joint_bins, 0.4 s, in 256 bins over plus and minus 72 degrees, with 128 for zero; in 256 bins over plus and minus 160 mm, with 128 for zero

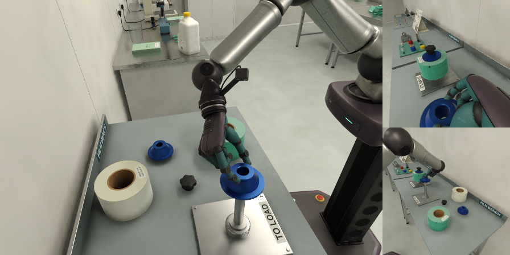R joints 9 52 39 76 27 53 -42, 539 308 239, -54 36 -76, 57 82 -1, 27, tips 16 18 124, 16 75 125, 6 46 63, -10 44 56, -22 42 51. Torso joints 758. Base. Camera 637 676 637, 1 -80 -59, -100 4 -6

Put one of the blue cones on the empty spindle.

128 136 127 129 127 122 122 32 128 128 128 128 128 128 128 128 128 128 128 128 128 128 128 128 128 128 128
